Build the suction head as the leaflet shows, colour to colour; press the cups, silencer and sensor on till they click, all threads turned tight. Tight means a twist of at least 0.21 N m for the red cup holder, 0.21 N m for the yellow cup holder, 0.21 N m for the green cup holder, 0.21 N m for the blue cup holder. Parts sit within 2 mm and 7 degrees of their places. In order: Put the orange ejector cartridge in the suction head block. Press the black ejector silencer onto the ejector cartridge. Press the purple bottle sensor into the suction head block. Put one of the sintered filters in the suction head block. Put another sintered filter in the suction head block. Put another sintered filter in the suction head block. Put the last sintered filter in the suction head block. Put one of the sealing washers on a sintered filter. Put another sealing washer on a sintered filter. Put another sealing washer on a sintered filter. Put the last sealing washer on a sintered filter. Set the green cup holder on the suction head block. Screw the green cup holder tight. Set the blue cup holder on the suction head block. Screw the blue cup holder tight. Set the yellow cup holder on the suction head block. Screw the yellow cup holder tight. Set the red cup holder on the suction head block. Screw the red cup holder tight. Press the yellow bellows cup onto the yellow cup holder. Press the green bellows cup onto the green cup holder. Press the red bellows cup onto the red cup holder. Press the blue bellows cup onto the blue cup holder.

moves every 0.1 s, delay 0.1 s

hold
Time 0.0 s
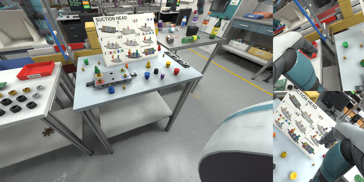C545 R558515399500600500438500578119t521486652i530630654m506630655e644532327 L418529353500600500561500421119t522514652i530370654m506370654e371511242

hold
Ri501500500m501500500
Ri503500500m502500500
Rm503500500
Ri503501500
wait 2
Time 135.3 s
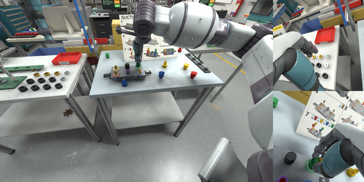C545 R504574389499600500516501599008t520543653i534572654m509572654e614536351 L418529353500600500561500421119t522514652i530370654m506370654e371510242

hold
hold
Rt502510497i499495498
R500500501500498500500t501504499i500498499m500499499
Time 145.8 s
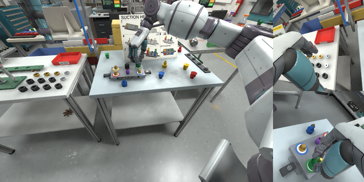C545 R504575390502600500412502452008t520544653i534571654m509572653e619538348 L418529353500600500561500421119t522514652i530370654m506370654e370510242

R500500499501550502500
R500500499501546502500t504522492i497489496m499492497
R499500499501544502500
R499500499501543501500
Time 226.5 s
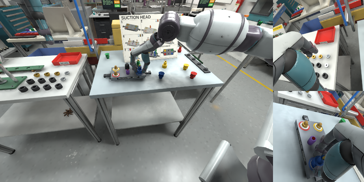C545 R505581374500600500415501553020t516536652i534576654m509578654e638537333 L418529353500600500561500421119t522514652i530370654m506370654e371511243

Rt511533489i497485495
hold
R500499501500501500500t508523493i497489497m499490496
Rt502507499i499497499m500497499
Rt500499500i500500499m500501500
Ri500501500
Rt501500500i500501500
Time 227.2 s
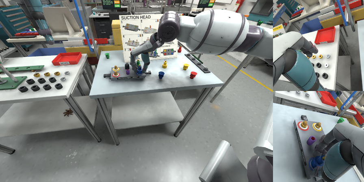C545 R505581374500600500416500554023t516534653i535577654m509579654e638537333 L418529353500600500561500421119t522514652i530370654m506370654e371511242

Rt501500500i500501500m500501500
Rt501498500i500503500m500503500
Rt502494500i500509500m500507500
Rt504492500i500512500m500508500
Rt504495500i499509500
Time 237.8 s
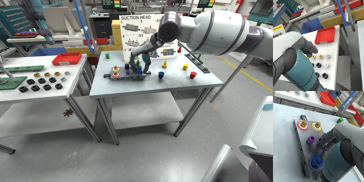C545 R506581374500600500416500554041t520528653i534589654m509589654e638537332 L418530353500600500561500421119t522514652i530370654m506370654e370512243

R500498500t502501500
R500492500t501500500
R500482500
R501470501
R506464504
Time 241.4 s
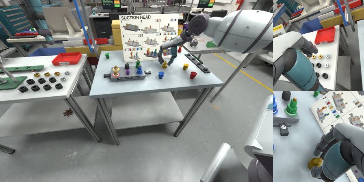C545 R549584402501600500419501559024t522536653i533580655m509580654e655534312 L418530353500600500561500421119t522514652i530370654m506370654e371511242

Rt500505500i500494500m500495500
Rt500504500i500494500m500495500
Rt500504500i500494500m500495500
Rt500505500i500494500m500495500
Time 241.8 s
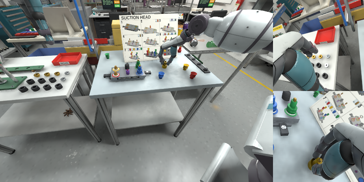C545 R549584402501600500419501559013t522541653i534573655m509574655e655534312 L418530353500600500561500421119t522514652i530370654m506370654e371511242

Rt499500500i500499500m500495500
Rt500502499i500497499m500499499
Rt500506498i499496498m500499498
Rt501509497m500499498
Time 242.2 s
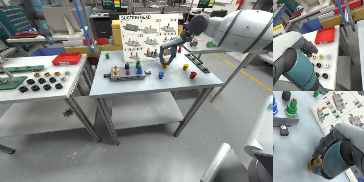C545 R549584402501600500419501559011t521541653i534571655m509573654e655534312 L418530353500600500561500421119t522514652i530370654m506370654e371511242

Rm500498499
R500496500m500497499
R500488500t501507499i499495499
R496477499500498501500
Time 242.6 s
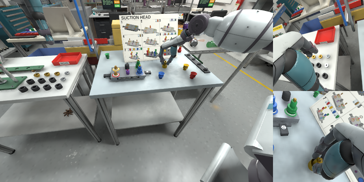C545 R549582402501600500419501559010t521542653i534572655m509573654e655534312 L418530353500600500561500421119t522514652i530370654m506370654e371511242

R488466497500495501500
R480458496500492500500
R474453495500491499500t502508498
R473455494500491500500t502509497i499495498m500496499
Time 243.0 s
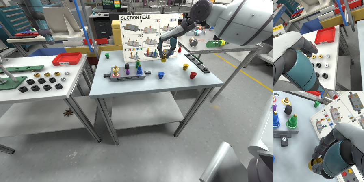C545 R543567401500600500414500552010t521542653i534571655m509573654e651534318 L418529353500600500561500421119t522514652i530370654m506370654e370511242

R475461494500492500500t502510497
R481471495500494500500i499494498
R486483496499496500500m499496498
R491493498
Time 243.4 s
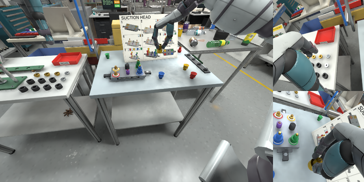C545 R535555399500600501410500544009t521543653i534571655m509573655e645534325 L418530353500600500561500421119t522514652i530370654m506370654e371511242

R495498499
hold
hold
hold
hold
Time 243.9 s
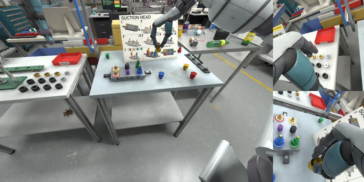C545 R533554399500600500410500543009t521543653i534571655m508572654e644534326 L418530353500600500561500421119t522514652i530370654m506370654e371511242

B501501500
B502504500
R500500500 B506510500
B509518500
B514525501
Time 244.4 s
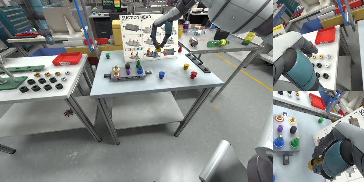C545 R533554399500600500410500543009t521543653i534571655m508572654e642534325 L418529353500600500561500421119t522514652i530370654m506370654e368511242

B516531501
B519535501
B519537500
B519536501
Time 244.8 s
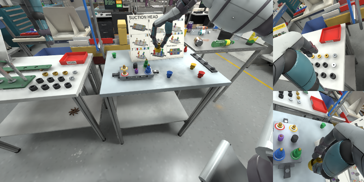C545 R534554399500600500410500543009t521543653i534571655m508572654e642534325 L418530353500600500561500421119t522514652i530370654m506370654e368511242

B518533501
B516529501
B513524500
B509518500
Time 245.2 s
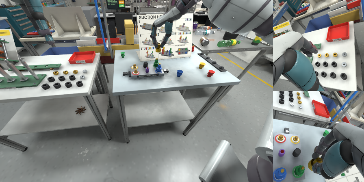C545 R534554399500600500410500543009t521543653i534571655m508572654e644534326 L418530353500600500561500421119t522514652i530370654m506370654e370511242

B505510500
hold
hold
hold
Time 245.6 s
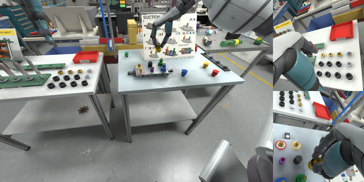C545 R534554399500600500410500543009t521543653i534571655m508572654e645534326 L418530353500600500561500421119t522514652i530370654m506370654e371511242

hold
hold
hold
hold
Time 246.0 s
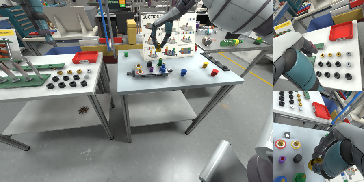C545 R534554399500600500410500543009t521543653i534571655m508572654e644534326 L418530353500600500561500421119t522514652i530370654m506370654e371511242

hold
R493503498500497500500
R483507496500494500500t503509498i498493498m500497499
R471513493500490500500
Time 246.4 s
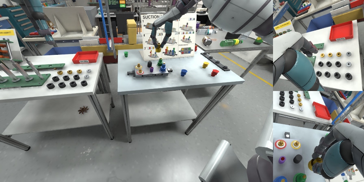C545 R532555398500600500409500541009t521543653i534571655m508572654e643534327 L418529353500600500561500421119t522514652i530370654m506370654e370511242

R463517492500487500500
R458519490500485500500
R457520490500485500500
R462520491500486500500
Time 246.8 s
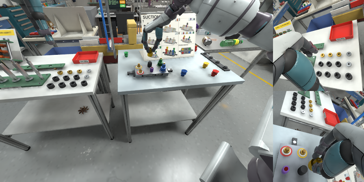C545 R517561395500600500403500524009t522542653i533571655m509572654e635536336 L418530353500600500561500421119t522514652i530370654m506370654e371511242

R469518492500488500500
R479515495500492501500
R488512497500495501500
R495507499
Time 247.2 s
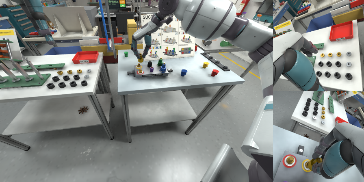C545 R506568392500600500400500510009t522542653i533571655m509572654e629538341 L418530353500600500561500421119t522514652i530370654m506370654e371511242

hold
hold
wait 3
R501500500
hold
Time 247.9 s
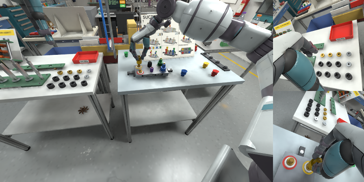C545 R505570392500600500400500508009t522542653i533571655m509572654e629539341 L418530353500600500561500421119t522514652i530370654m506370654e371511242

R501499500
hold
hold
hold
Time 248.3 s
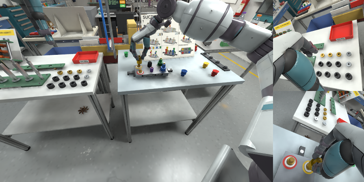C545 R506569392500600500400500508009t522542653i533571655m509572654e629539341 L418530353500600500561500421119t522514652i530370654m506370654e371511242

R499503499t502514495i499491496m500496498
R498506499t502516495i498490496m500495498
R498508499t503517495i498489496m500493498
R498508499
R499508499
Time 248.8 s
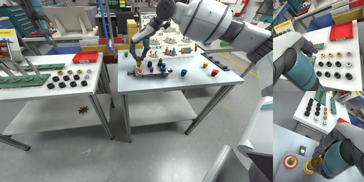C545 R505572392500600500400500508008t521543653i534571655m509572654e629539341 L418530353500600500561500421119t522514652i530370654m506370654e371511242

R500506499
R500505500
R500505500
R500504500499502500500
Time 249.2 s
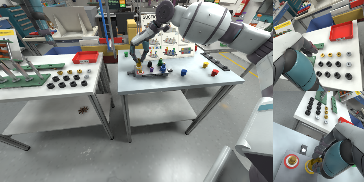C545 R505574391500600500400500509008t522543653i534571655m509572655e629539341 L418530353500600500561500421119t522514652i530370654m506370654e371511242

R500502499499506500500t503515495m500495497
R500502499500518500500t503517494m500494497
R500502500501531499500
R500502500500540499500
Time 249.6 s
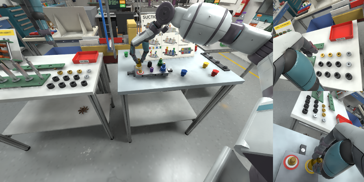C545 R505575391500600500403500524008t521543653i534570655m509572654e631539339 L418530353500600500561500421119t522514652i530370654m506370654e371511242

R500502500500543500500t504517495e506496496
R500502499501544500500
R500502499501545500500
R500502499501546500500
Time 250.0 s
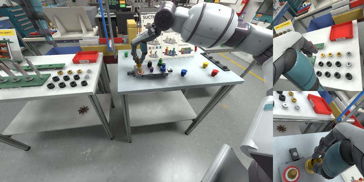C545 R505575392500600500432500574008t521543653i534570655m509572654e631538339 L418530353500600500561500421119t522514652i530370654m506370654e371511243

R499502499500549500500e473502521
R499501500500550499500
R499501500500547499500
R499501499501538498500
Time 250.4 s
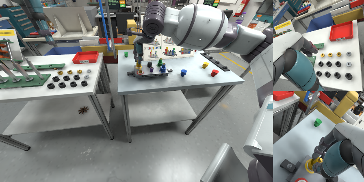C545 R505575391499600499492501600008t521543653i534570655m509572654e619540348 L418530353500600500561500421119t522514652i530370654m506370654e370511242

R500501499501522498500
Re490498506
hold
hold
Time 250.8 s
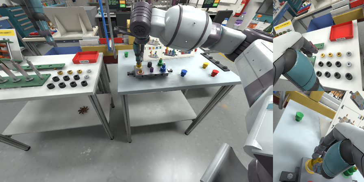C545 R505575391500600501518500598008t521543653i534571655m509572654e613540351 L418530353500600500561500421119t522514652i530370654m506370654e371511242

Rt504514496i498491497
Rt501506499i499496499m500497499
Rt500499500i500501500m500501500
hold
Ri500501500m500501500
Rt500499500m500501500
R500501500t500498500i500502500m500502500
Rt500494500i500507499m500506500
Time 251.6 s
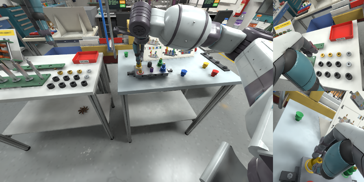C545 R505575391500600500518500598013t521541653i534573655m509575655e613540352 L418530353500600500561500421119t522514652i530370654m506370654e370511242

Ri499508499m500507500
Rt500497500m500504500
R500500500500499500500i500502500
R500500500499486500500i500499500m500499500
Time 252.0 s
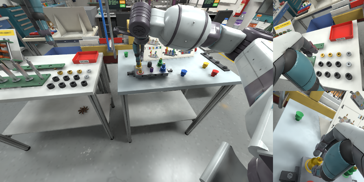C545 R505575391500600500518500598024t521536653i534581654m510580655e613540352 L418530353500600500561500421119t522514652i530370654m506370654e370511242

R501499500499470500500
R502499501500456501500
R502499501500450501500
R502499501500449501500
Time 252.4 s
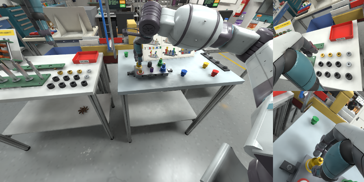C545 R505575391502600500467501594023t521536653i534580654m509580655e625539344 L418530353500600500561500421119t522514652i530370654m506370654e370511242

R501499501500452502500
R501499502499454502500
R501499502499456502500
R500499502499457502500
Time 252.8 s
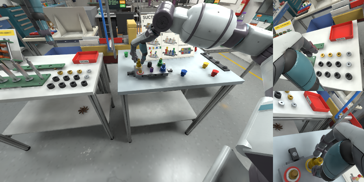C545 R505575391502600500417501555023t521536653i534579654m509580655e632539338 L418530353500600500561500421119t522514652i530370654m506370654e370511242

R500500501499457502500e495499505
R499500501499456501500
R499499502499455501500
R499500502499451500500
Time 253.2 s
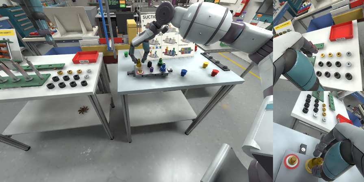C545 R505575391500600501400500498023t521536653i534579654m509580655e628539342 L418529353500600500561500421119t522514652i530370654m506370654e370511242

R499500502499448500500
R499500501499446499500e454507529
R499500501499445499500
R498499501499448499500
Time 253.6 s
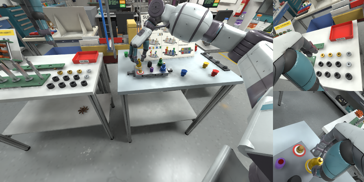C545 R505575392499600501426500432023t521536653i534579654m509580655e612542352 L418530353500600500561500421119t522514652i530370654m506370654e370511242

R498500500499454498500e453503522
R499500500500471498500
R499499500500488498500
hold
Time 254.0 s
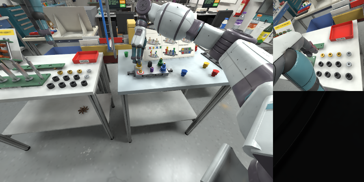C545 R505575392499600500462500408023t521536653i534579654m509580655e600543358 L418530353500600500561500421119t522514652i530370654m506370654e371511242

hold
hold
Rt500504500i500497500m500496500
Rt500505500i500496500m500495500
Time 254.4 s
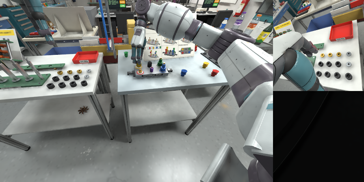C545 R504574392500600500462500408022t521537653i534579654m509579655e599543358 L418530353500600500561500421119t522514652i530370654m506370654e371511242

Rt500505500i500496500m500495500
Rt500505500i500496500m500495500
Rt501500500i500496500m500496500
R500500500t501502500i500501500m500499500
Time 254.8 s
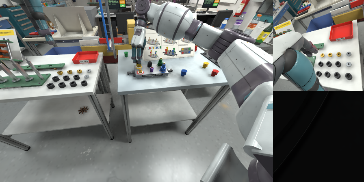C545 R504574392500600500462500408013t521540654i534573655m510573655e599543358 L418530353500600500561500421119t522514652i530370654m506370654e371511242

Rt501511497i499497499m499496498
Rt502520493i499493497m499493496
R501501500500509500500t502524491i498490496m499491495
R501500500500525500500t502521492i499491497
R501500499500541500500t503522492i498490497m499491497
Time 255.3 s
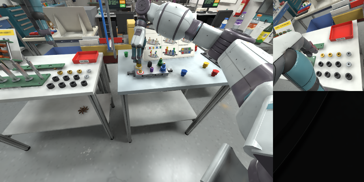C545 R505575392500600500454500411008t521544653i533573654m509571653e603543356 L418530353500600500561500421119t522514652i530370654m506370654e371511242

R502500499501551500500t503524491i498489496m499490496e550492475
R501500499501555501500t504525491
R501500499501555502500t504524491
R501500499501552502500t504522492i498490497m500491496
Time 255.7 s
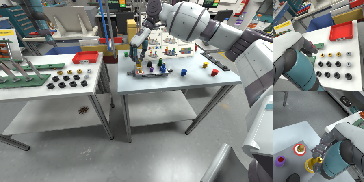C545 R505575392502600500408502460007t520544653i534572654m508570653e620540347 L418529353500600500561500421119t522514652i530370654m506370654e370511242

R500500499501549502500m500492497
R500500499501546502500t503521493
R500500499501545502500t503520493i498491497m500493497
R499500499501544501500t503519494
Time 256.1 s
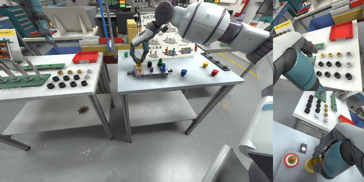C545 R505575392501600500403501525007t521544653i534573654m509570654e631538339 L418529353500600500561500421119t522514652i530370654m506370654e370511242

R499500499500543501500t503517494i498492497m500494497
R499500499500544500500t502516495e498497503
R499500499501545500500m500495498
R499500499501548500500
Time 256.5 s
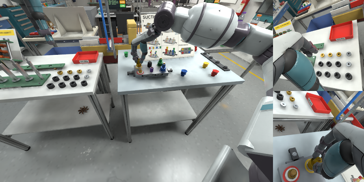C545 R505575392500600499435501576008t521544653i534573654m509570654e631538339 L418530353500600500561500421119t522514652i530370654m506370654e370511242

R499501500501550500500
R498501500501550499500
R498500500501548499500e456502529
R499500501500534499500
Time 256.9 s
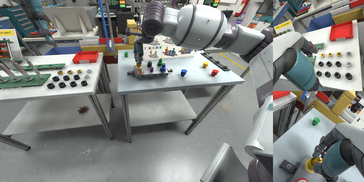C545 R505575391499600500496500600008t520544653i534573654m509571654e618540349 L418530353500600500561500421119t522514652i530370654m506370654e371511243

R499500501500517499500
hold
hold
hold
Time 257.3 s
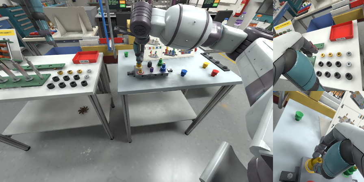C545 R505575391499600500519500598008t520543653i534572654m509571654e613539351 L418530353500600500561500421119t522514652i530370654m506370654e370511242

R500500501500498499500t502511497i499495498m500496498
R500500501500497499500t501502500i500499500m500499500
R500500501500497500500t500499500i500501500m500501500
R500500501500496500500
